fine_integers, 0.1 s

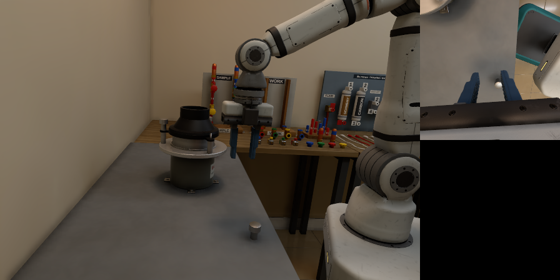R 399 128 986, 0 0 -100, -90 -43 0, 36. Camera 268 748 1175, 32 -91 -25, -94 -34 6
39889,12787,98636,-26601,16700,-70,3564

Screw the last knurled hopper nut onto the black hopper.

37134,16606,94570,-28600,12964,53,3622
